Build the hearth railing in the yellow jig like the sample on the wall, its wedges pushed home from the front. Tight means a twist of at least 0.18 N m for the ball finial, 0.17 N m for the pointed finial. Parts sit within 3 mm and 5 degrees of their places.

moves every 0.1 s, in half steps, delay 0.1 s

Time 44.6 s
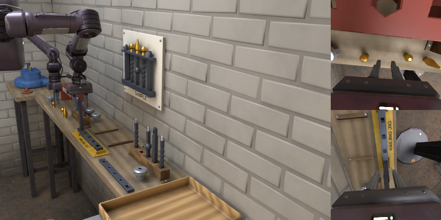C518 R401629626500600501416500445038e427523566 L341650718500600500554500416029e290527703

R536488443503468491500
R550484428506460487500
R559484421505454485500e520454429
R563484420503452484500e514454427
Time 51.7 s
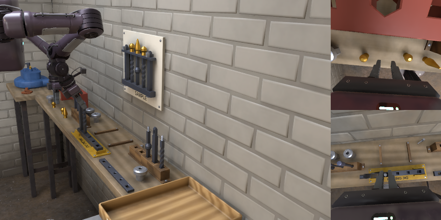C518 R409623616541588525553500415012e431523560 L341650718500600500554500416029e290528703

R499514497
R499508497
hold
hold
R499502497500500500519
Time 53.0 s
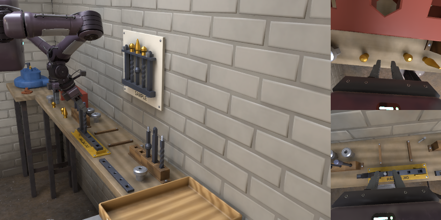C518 R408625615541588525553500415038e430525560 L341650718500600500554500416029e290528703

R485438470e499448496
R497428453503510505500e508438463
R520436435508526515500
R545456424509538522500
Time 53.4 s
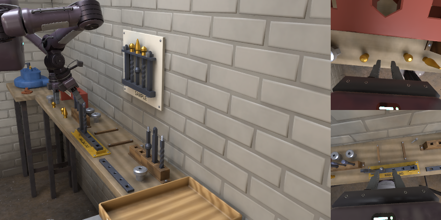C518 R407612608539589524548503412038e431515556 L341650718500600500554500416029e290528703

R564476422509542522500
R574492424507542522500
R576498426506542521500
R574500430506540521500
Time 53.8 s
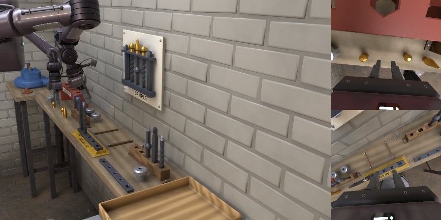C518 R422607591530593519517514402038e435512524 L341650718499600500554500416029e290528703

R574500430506540519500e468504394
R577500429504542518500
R579502430502542518500
R581504430501542517500
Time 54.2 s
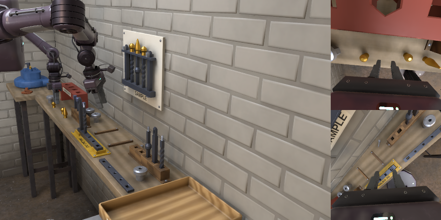C518 R440607576521597514483518403038e429513499 L341650718500600500554500416029e290528703

R580506432501544517500
R583508437499544515500
R584512440497544514500
R586514445497544514500e512498521
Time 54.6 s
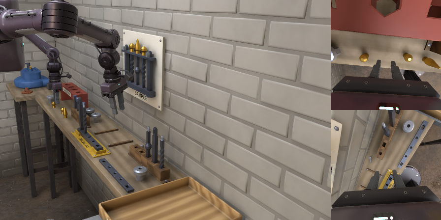C518 R459609563512599508450513415038e425516491 L341650718500600500554500416029e290528703

R588516447497544514500e519502532
R586516451496542513500e524506542
R578518457494538511500
R567514466496532507500
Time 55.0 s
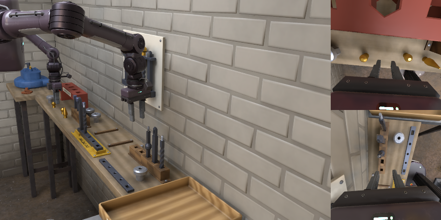C518 R478613552503600503424504435038e429517497 L341650718500600500554500416029e290528703

R544508477496522505500
R522502486497512501500
R506500494500504500500
hold
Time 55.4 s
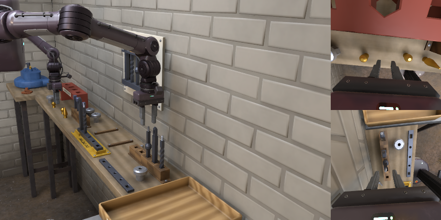C518 R487615548499600500415499447038e432519505 L341650718499600500554500416029e290528703

hold
R499500497
hold
hold
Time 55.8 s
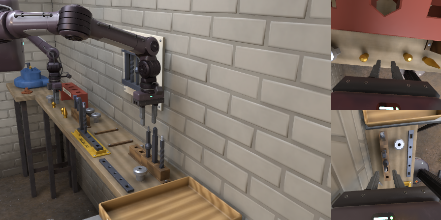C518 R487615548499600501415500447038e432519505 L341650718500600500554500416029e290528703

hold
R497500497
hold
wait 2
R498508499
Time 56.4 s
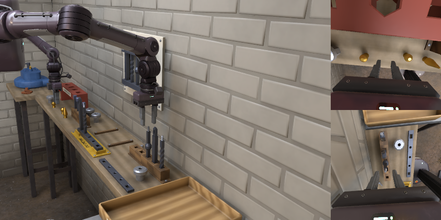C518 R487615548499600501415500447038e432519505 L341650718500600500554500416029e290528703

R498518499500498500500
R498532499
R499544497
R499544497
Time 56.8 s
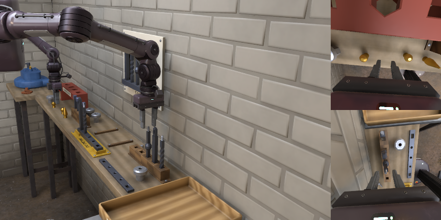C518 R487620548499600500416500446038e433521506 L341650718500600500554500416029e290528703

R499536497
R498526499
R497516497
R497508497
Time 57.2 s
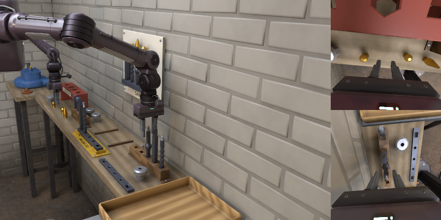C518 R487628548499600500416499446038e433525508 L341650718499600500554500416029e290528703

hold
hold
R498498499500500500462
hold
hold
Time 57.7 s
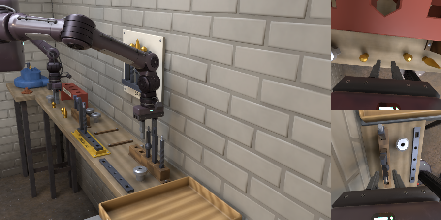C518 R487629548499600500416500446038e433526508 L341650718500600500554500416029e290528703

hold
hold
hold
hold
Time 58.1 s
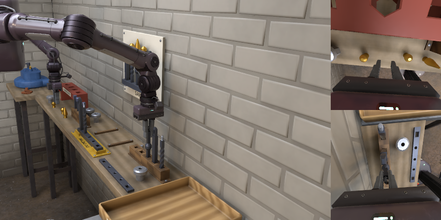C518 R487629548499600500416500446012e433526508 L341650718500600500554500416029e290528703

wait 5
R497484497
R497466497
R499448497
R496438501
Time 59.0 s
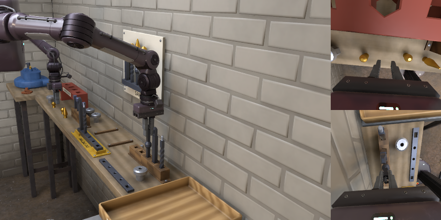C518 R487626548499600500416500446012e433524507 L341650718499600500554500416029e290528703

R487432508
R472438520e494466492
R446466541
R424494557
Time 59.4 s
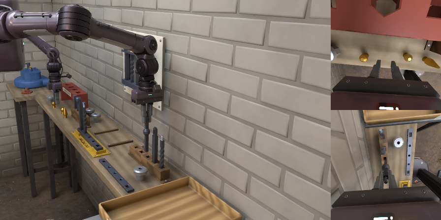C518 R484613550499600500416500446012e432518504 L341650718499600500554500416029e290528703

R415508564
R414510568
R414512568
R414510566e511504529
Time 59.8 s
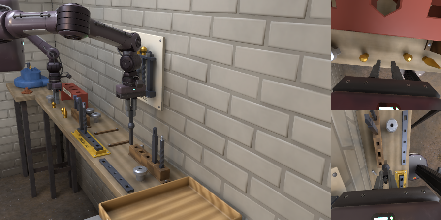C518 R466613564500600500416500446012e432518504 L341650718499600500554500416029e290528703

R414510566e513504536
R412510565e514510545
R413510563e514514551
R415510564e514514560
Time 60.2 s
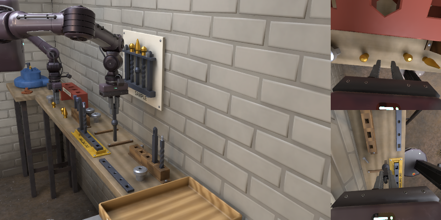C518 R447616579499600500416500446012e434520511 L341650718500600500554500416029e290528703

R414510566502502501500e512516565
R415510564e508518570
R418510561e505516573 Le508498503
R426508555e502512570
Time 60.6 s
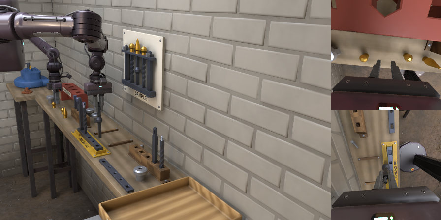C518 R428619594499600501415500447012e437524525 L341650718499600500554500416029e290528703

R447506539
R467502523
R485498508
hold
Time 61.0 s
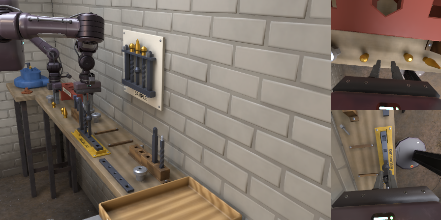C518 R415621604499600501415500447012e436526537 L341650718500600500554500416029e290528703

hold
R499498497
hold
R499504497
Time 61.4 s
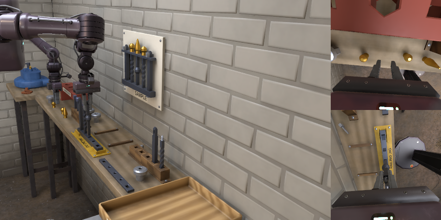C518 R415621604499600501415500447012e436526537 L341650718500600500554500416029e290528703

R501508498
R501512498
R499512497
R499514496
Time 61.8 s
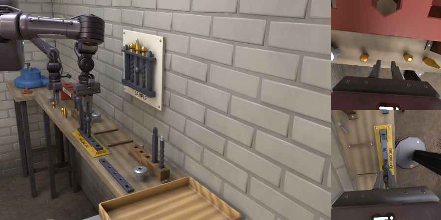C518 R415623604499600501415500447012e436527538 L341650718500600500554500416029e290528703

R499514497
R497516497
R497514497
R499508497
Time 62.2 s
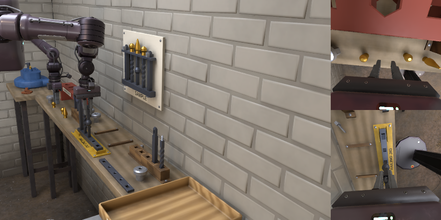C518 R415627604499600501415500447012e436530538 L341650718500600500554500416029e290528703

hold
hold
hold
R499500497500500500519
hold
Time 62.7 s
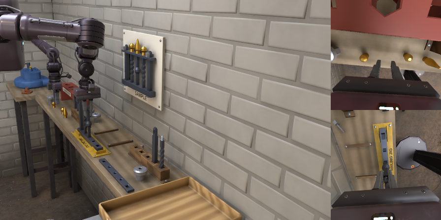C518 R415628604499600501415500447012e436530538 L341650718500600500554500416029e290528703

hold
hold
hold
hold
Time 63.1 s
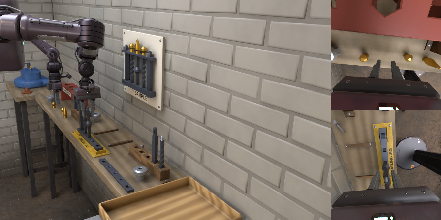C518 R415628604499600501415500447031e436530539 L341650718499600500554500416029e290528703

R501500490502500501507
R509500480
R522498459
R535498434
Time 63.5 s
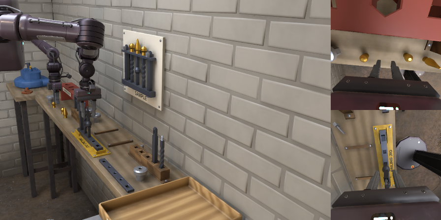C518 R417628601499600501415500447038e436530536 L341650718500600500554500416029e290528703

R545498416
R554496410e492478417
R560492410
R561490413
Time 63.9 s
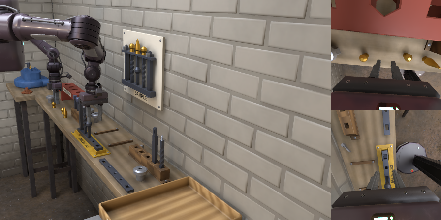C518 R428628583499600501415500447038e436527518 L341650718499600500554500416029e290528703

R562486416498500499500
R568484417
R571482421
R572478423e477482454
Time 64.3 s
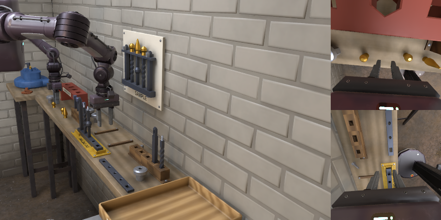C518 R443625565499600501415500447038e431524501 L341650718500600500554500416029e290528703

R572476425e481480464
R576474426
R576476426
R576478426
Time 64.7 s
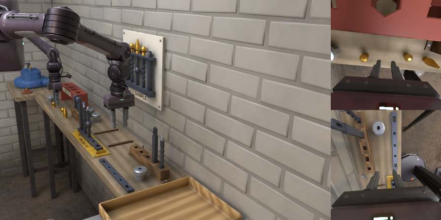C518 R460620549499600501415500447038e426520492 L341650718500600500554500416029e290528703

R576476426
R574476426
R575476428e508490513
R574476430e513484523
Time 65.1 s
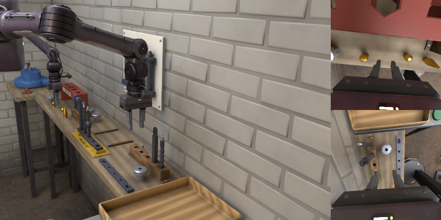C518 R478615533499600501415499447038e424519489 L341650718500600500554500416029e290528703

R577486446e524492542
R584502471e538510568
R571512495
R546514507
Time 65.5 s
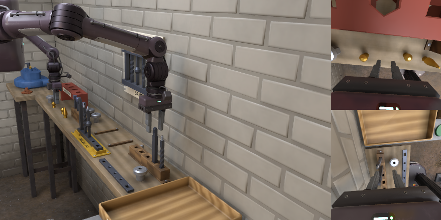C518 R496613524499600501415500447038e429518498 L341650718500600500554500416029e290528703

R520510509
R505504504
hold
hold
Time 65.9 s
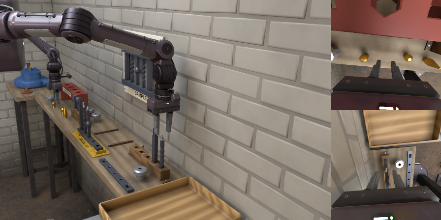C518 R501615526499600501415499447038e433521507 L341650718500600500554500416029e290528703

hold
R498512499500498500500
R496528499
R494542498
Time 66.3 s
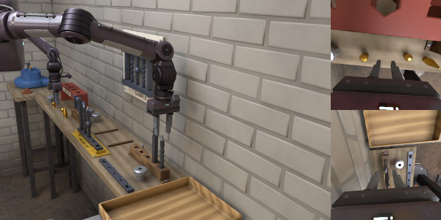C518 R501617526499600501416500446038e433521507 L341650718500600500554500416029e290528703

R497548497
R497542497
R496528499
R498510499
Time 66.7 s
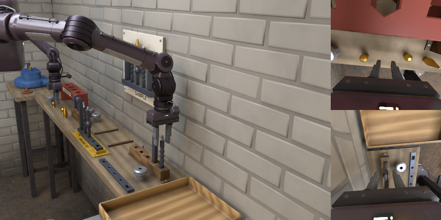C518 R501627526499600501416499446038e434527509 L341650718499600500554500416029e290528703

hold
R496498499
R496498499500498500462
hold
hold
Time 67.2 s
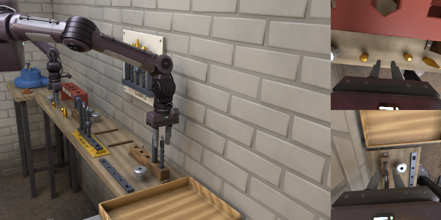C518 R501628526499600501416500446038e434528510 L341650718500600500554500416029e290528703

hold
hold
hold
hold
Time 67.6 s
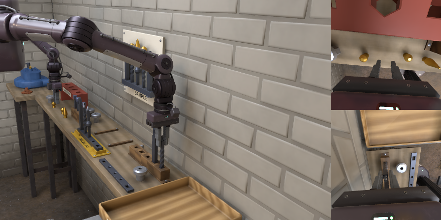C518 R501628526499600501416499445012e434528510 L341650718499600500554500416029e290528703

hold
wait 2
R497486497
R497468497
R498450499
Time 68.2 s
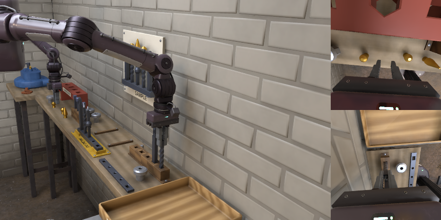C518 R501627526499600500416499445012e434527509 L341650718499600500554500416029e290528703

R494438500
R482432504
R465434511
R435458524
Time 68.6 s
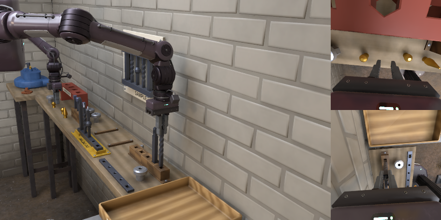C518 R499614526499600500416500446012e432520505 L341650718499600500554500416029e290528703

R411484538500502500500e471484444
R406500553e477492461
R411506565
R417510571
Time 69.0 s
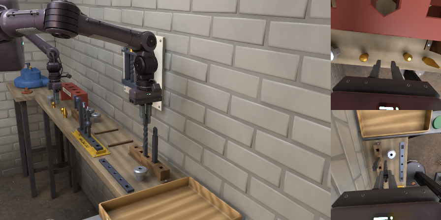C518 R482609534500600500416500446012e426516492 L341650718500600500554500416029e290528703

R420512574
R421512577
R421512577502500501500e514502522
R422512575e519500536
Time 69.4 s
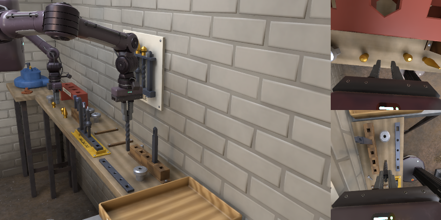C518 R464612551499600500416500446012e426518492 L341650718499600500554500416029e290528703

R422512575
R422512575
R422512575
R424510576
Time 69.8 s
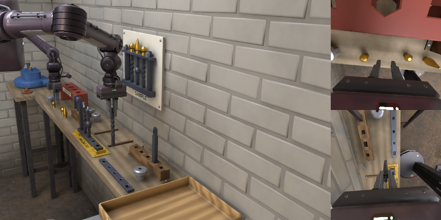C518 R447615568499600501416500446012e431519501 L341650718500600500554500416029e290528703

R424510574e523510569
R426510570e520508572 Le506498502
R432510564e516512571
R451506545502502501500e509508556
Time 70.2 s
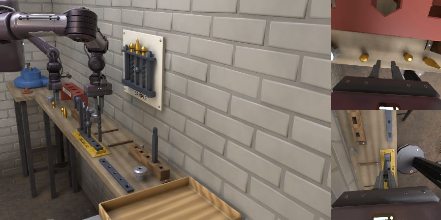C518 R430618584499600501416500446012e435521516 L341650718499600500554500416029e290528703

R470504526
R486500510
hold
hold
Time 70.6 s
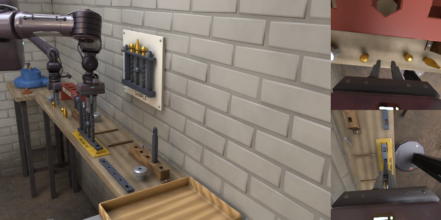C518 R422620592499600501415500447012e436523524 L341650718500600500554500416029e290527703

hold
R501504498
R503510499
R501512496
